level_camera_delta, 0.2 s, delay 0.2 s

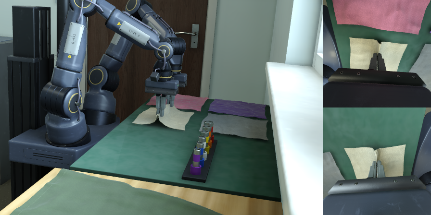R 19 385 1422, 0 100 0, -98 0 22, 2. L 57 386 1577, 0 100 0, 98 0 -22, 2. Base. Camera 1206, 2 25 97, 100 -6 0

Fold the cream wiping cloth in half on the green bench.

R501467496500500500498 L501466496500500500499 B500500500
